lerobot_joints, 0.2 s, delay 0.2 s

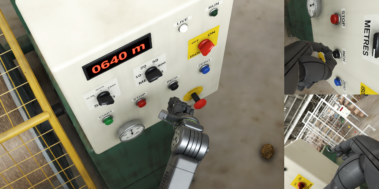R joints 30 59 8 144 -107 44 -63, 395 -144 1396, 14 98 12, 99 -14 1, 81, tips 13 -10 103, 18 89 104, 3 90 105, -11 90 102, -24 88 86. L joints 65 105 -27 133 -80 65 -3, 415 327 1345, 87 -49 -8, -13 -39 91, 0, tips 27 -65 79, 24 -93 102, 4 -34 54, -8 -32 49, -18 -31 46. Torso joints 807. Camera -66 485 2349, 45 -5 -89, -25 -96 -8
{"right_j1.pos": 30.3, "right_j2.pos": 58.6, "right_j3.pos": 7.5, "right_j4.pos": 143.8, "right_j5.pos": -106.6, "right_j6.pos": 44.4, "right_j7.pos": -62.8, "right_grip.pos": 100, "right_thumb_x.pos": 12.5, "right_thumb_y.pos": -10.3, "right_thumb_z.pos": 103.3, "right_index_x.pos": 17.8, "right_index_y.pos": 89.0, "right_index_z.pos": 104.3, "right_middle_x.pos": 3.3, "right_middle_y.pos": 89.6, "right_middle_z.pos": 105.3, "right_ring_x.pos": -10.6, "right_ring_y.pos": 89.9, "right_ring_z.pos": 102.2, "right_little_x.pos": -23.6, "right_little_y.pos": 87.9, "right_little_z.pos": 85.8, "left_j1.pos": 64.8, "left_j2.pos": 105.2, "left_j3.pos": -26.7, "left_j4.pos": 133.4, "left_j5.pos": -80.2, "left_j6.pos": 65.1, "left_j7.pos": -2.9, "left_grip.pos": 0, "left_thumb_x.pos": 27.2, "left_thumb_y.pos": -65.3, "left_thumb_z.pos": 79.5, "left_index_x.pos": 24.0, "left_index_y.pos": -92.5, "left_index_z.pos": 102.0, "left_middle_x.pos": 4.4, "left_middle_y.pos": -33.9, "left_middle_z.pos": 53.6, "left_ring_x.pos": -8.1, "left_ring_y.pos": -31.8, "left_ring_z.pos": 49.4, "left_little_x.pos": -18.4, "left_little_y.pos": -31.0, "left_little_z.pos": 46.2, "t1.pos": 807.3}

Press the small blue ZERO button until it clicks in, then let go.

{"right_j1.pos": 30.3, "right_j2.pos": 58.6, "right_j3.pos": 7.6, "right_j4.pos": 143.8, "right_j5.pos": -106.6, "right_j6.pos": 44.4, "right_j7.pos": -62.9, "right_grip.pos": 100, "right_thumb_x.pos": 12.5, "right_thumb_y.pos": -10.3, "right_thumb_z.pos": 103.3, "right_index_x.pos": 17.8, "right_index_y.pos": 89.0, "right_index_z.pos": 104.3, "right_middle_x.pos": 3.3, "right_middle_y.pos": 89.6, "right_middle_z.pos": 105.3, "right_ring_x.pos": -10.6, "right_ring_y.pos": 89.9, "right_ring_z.pos": 102.2, "right_little_x.pos": -23.6, "right_little_y.pos": 87.9, "right_little_z.pos": 85.8, "left_j1.pos": 58.3, "left_j2.pos": 91.8, "left_j3.pos": -25.7, "left_j4.pos": 138.5, "left_j5.pos": -93.0, "left_j6.pos": 63.3, "left_j7.pos": 27.3, "left_grip.pos": 0, "left_thumb_x.pos": 27.4, "left_thumb_y.pos": -65.5, "left_thumb_z.pos": 79.8, "left_index_x.pos": 23.9, "left_index_y.pos": -92.7, "left_index_z.pos": 101.8, "left_middle_x.pos": 4.4, "left_middle_y.pos": -34.0, "left_middle_z.pos": 53.5, "left_ring_x.pos": -8.1, "left_ring_y.pos": -31.9, "left_ring_z.pos": 49.3, "left_little_x.pos": -18.4, "left_little_y.pos": -30.8, "left_little_z.pos": 46.7, "t1.pos": 807.3}
